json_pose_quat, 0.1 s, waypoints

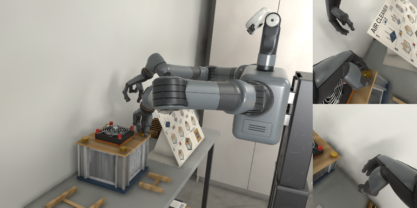R 640 -121 282, 0 0 -100, 99 11 0, 38, tips 16 20 123, 26 74 124, 6 73 125, -13 40 67. L 509 45 194, 0 0 -100, -73 68 0, 21, tips 17 -27 123, 25 -64 124, 6 -66 124, -13 -40 66. Base. Camera 61 1182 697, 32 -90 -29, -94 -35 6
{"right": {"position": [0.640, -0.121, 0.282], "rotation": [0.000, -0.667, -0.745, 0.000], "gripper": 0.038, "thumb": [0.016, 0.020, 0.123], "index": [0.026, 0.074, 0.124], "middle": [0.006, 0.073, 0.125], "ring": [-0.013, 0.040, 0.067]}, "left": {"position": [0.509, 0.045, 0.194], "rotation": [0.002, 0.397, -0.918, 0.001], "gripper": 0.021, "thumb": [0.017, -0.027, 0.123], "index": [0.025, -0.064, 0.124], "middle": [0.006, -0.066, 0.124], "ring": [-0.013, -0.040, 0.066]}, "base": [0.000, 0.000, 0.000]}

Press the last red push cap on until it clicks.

{"right": {"position": [0.639, -0.121, 0.282], "rotation": [-0.001, -0.667, -0.745, 0.004], "thumb": [0.017, 0.020, 0.123]}, "left": {"position": [0.509, 0.046, 0.195], "rotation": [0.002, 0.233, -0.972, 0.000], "gripper": 0.005, "thumb": [0.021, -0.059, 0.111], "index": [0.024, -0.049, 0.119], "middle": [0.006, -0.050, 0.118], "ring": [-0.013, -0.040, 0.061]}}
